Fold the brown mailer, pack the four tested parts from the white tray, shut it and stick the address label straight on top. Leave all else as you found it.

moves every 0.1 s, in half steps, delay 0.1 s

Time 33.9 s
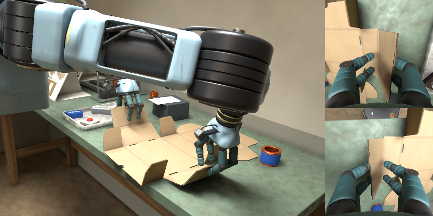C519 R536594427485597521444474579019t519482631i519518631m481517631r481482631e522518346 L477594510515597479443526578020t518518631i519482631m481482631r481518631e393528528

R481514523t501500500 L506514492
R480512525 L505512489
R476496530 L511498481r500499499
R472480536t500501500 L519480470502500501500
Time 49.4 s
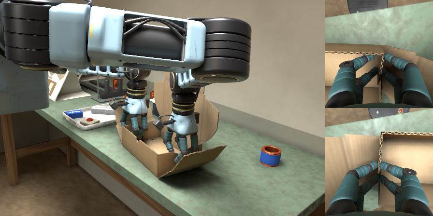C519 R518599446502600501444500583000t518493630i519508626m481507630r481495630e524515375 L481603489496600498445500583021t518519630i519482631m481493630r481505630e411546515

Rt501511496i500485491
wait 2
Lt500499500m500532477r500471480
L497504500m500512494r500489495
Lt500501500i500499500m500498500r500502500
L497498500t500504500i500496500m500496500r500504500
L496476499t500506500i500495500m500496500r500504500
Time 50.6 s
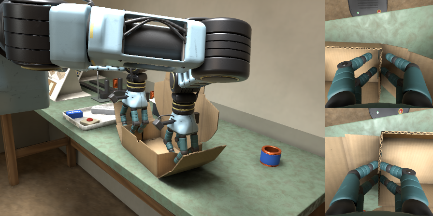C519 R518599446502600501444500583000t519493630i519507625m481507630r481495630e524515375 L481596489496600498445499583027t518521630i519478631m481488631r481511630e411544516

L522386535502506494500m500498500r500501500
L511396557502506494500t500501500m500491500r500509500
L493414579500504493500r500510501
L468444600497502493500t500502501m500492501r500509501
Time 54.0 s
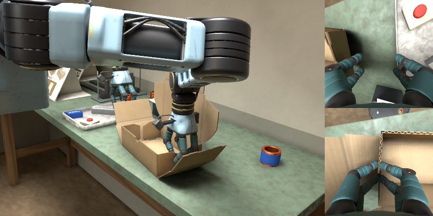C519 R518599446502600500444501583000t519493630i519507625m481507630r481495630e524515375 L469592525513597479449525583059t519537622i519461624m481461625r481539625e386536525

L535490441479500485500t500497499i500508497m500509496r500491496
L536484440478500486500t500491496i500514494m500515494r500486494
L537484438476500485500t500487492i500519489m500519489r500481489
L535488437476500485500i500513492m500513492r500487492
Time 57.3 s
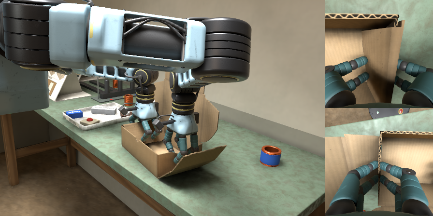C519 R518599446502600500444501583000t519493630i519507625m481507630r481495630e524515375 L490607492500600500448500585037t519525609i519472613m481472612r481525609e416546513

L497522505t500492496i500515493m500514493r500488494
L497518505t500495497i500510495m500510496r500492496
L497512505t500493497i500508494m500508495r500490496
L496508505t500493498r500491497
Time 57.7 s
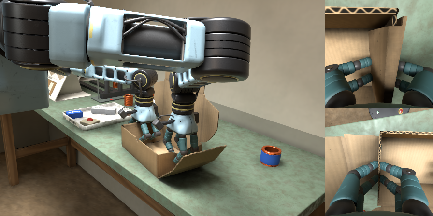C519 R518599446502600500444501583000t519493630i519507625m481507630r481495630e524515375 L489610492500600500447500585022t519520607i519481608m481481608r481519606e416547513

L495508506t500493497i500506496m500506496
Li500507496m500507496r500492497
L495506506i500508496m500508496r500492497
L494506508502500501500t500495497i500509495m500509495
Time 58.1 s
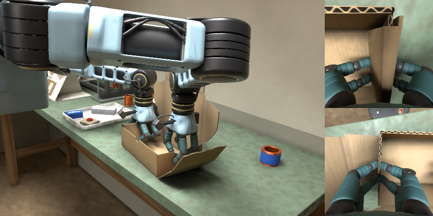C519 R518599446502600501444500583000t519493630i519507625m481507630r481495630e524515375 L489610493501600500448500585020t519516607i519480607m481481607r481516606e415547513

L494506508507500507500t500495497r500492496
L495506506512500511500t500495497m500509496
L495504504511500513500i500508496r500493496
L496504502509500509500t500496497r500493497
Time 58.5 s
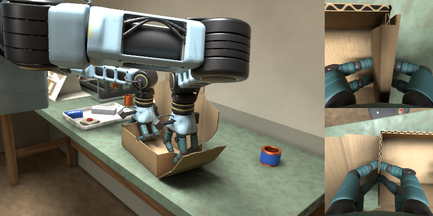C519 R518599446502600501444500583000t519493630i519507625m481507630r481495630e524515375 L488611494497600504448496585013t519513606i519484606m481484605r481513605e416546513

L496506502t500496496r500493496
L497510500t500496495i500506497m500506497r500493496
L497512500t500496495r500493496
L498514499t500495495i500506497r500493496
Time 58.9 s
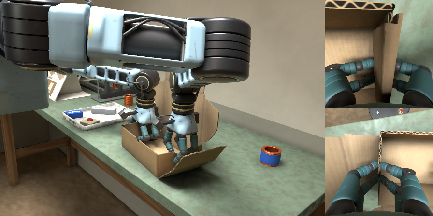C519 R518599446502600501444501583000t519493630i519507625m481507630r481495630e524515375 L488611494495600507448492585009t519512606i519487605m481487604r481512604e418546512

L498516499m500505499
L498516499t500495494r500493497
L500518497
L500518497t500491493i500508499m500508499r500489497
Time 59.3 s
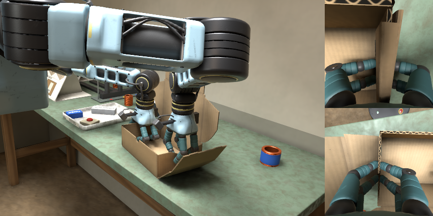C519 R518599446502600500444501583000t519493630i519507625m481507630r481495630e524515375 L488612495495600507447492585005t519510605i519489603m481489603r481510602e418546512

hold
L500516497t500493496i500509495m500510495r500489496
Li500509494r500489495
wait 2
L498510499t500495497i500507497m500507497r500491497
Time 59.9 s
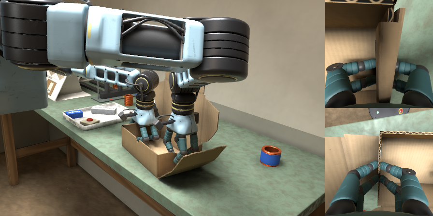C519 R518599446502600501445501583000t519493630i519507625m481507630r481495630e524515375 L488612494496600507447492585003t519509605i519490603m481490603r481509603e418547511

L498504499t500496498i500505498m500505498r500493498
L498502499i500503499m500504499r500494499
Lt500497499m500503500r500495500
L500504497i500502500
Lt500498499m500503500r500496500
Lm500502499
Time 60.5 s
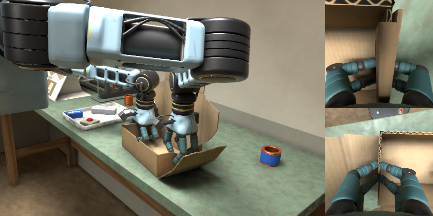C519 R518599446502600500444501583000t519493630i519507625m481507630r481495630e524515375 L488612494495600507448492585005t519510607i519489605m481489604r481510605e418546512

hold
Rt500508497i500489494m500470479r500532478 Li500502500m500502500
R498502499t500503499i500496498m500489494r500512494
Rt500499500i500501500m500502500r500498500 Lt500498499i500501500r500496498
R498500499t500497500i500503500m500504500r500496500
R498494499t500495500i500504500m500504500r500495500 Lm500502500
R498470499t500485500i500517504m500513501r500485500
R498440499t500487500
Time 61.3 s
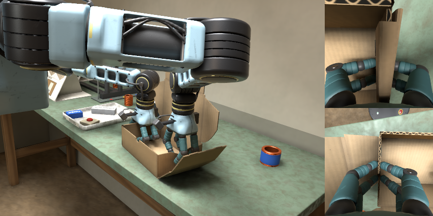C519 R518599446501600500444500583004t519490631i519510626m481510630r481491631e524515375 L488612495495600506448492585005t519510607i519489605m481489605r481510605e418546512

R501410496499502502500t500491500i500511504r500490500
R503394485499504502500i500502502m500504500r500496500e502450470
R519394460500506503500i500498501e504452444
R536410432503506502500i500498501e501458417
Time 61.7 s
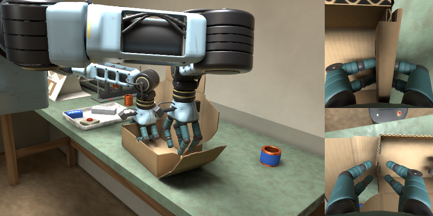C519 R518588445501600500445500584030t519478631i519524630m481522631r481478631e525511372 L488612495495600506448492585005t519510607i519489605m481489605r481510605e418546512

R556438405506504505500
R571468384506502505500
R582488372508502506500 Lr500496498
R586498367508500506500
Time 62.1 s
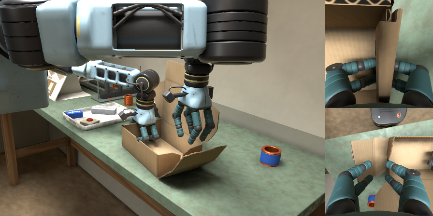C519 R524577434499600503447497585028t519478631i519522631m481522631r481478631e524506357 L488612495495600506448492585005t519510607i519489605m481489605r481510605e418546511

R587502365508500506500
R581502371508500506500
R560502403
hold
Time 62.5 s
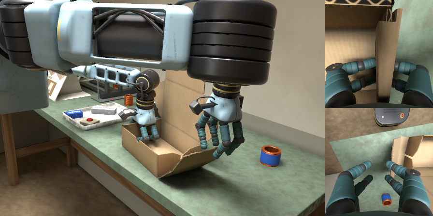C519 R537577414496600508447491585028t519478631i519522631m481522631r481478631e519508337 L488612494495600506448492585005t519510607i519489605m481489605r481510605e418546511

hold
hold
hold
Lr500496497
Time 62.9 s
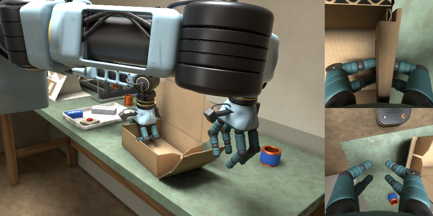C519 R542577407494599509448489584028t519478631i519522631m481522631r481478631e516509332 L488612494495600506448492585005t519510607i519489605m481489605r481510605e418546511

hold
Rt500494502i500506502m500507502r500494502
Rt500480504i500521504m500521504r500479504 Lt500499500
Rt500468502i500535502m500535502r500465502
Rt500467498i500537498m500537498r500463498
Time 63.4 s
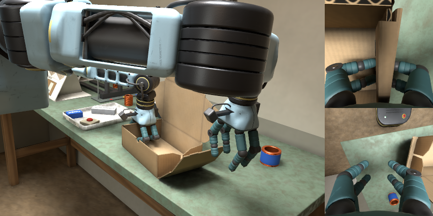C519 R542577407495599509448489585051t519465634i519533634m481533634r481467634e516509332 L488612494495600506448492585005t519510607i519489605m481489605r481510605e418546511

Rt499475496i500527496m500527496r500473496
hold
hold
hold
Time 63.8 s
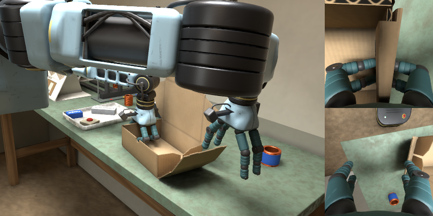C519 R542577407495599509448489585112t518435631i519564632m481564631r481436631e516509332 L488612494495600506448492585005t519510607i519489605m481489605r481510604e418546511

R498526499503500502500t500505500i500495500m500494500r500506500 Lm500501500
R498552499506500505500t500512500i500488500m500488500r500512500e502510501
R496572502510500507500t500512500m500488500r500512500e504514505
R491578509511500505500t500512500i500489500m500489500r500511500e506514512 Lm500502500
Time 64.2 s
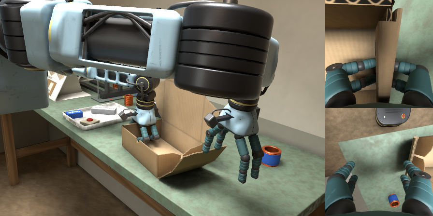C519 R542581407493599511448487584099t518443631i519558632m481558631r481443631e516510332 L488612494495600506448492585005t519510607i519489605m481489605r481510604e418546511

R488578516513500507500t500512499i500489500m500489500r500511500
R483572524514500508500t500512493i500489497m500489495r500511495
R477556532517500510500t500513487i500489492m500489491r500511490
R471534541517500510500t500516483i500487486m500485484r500516484
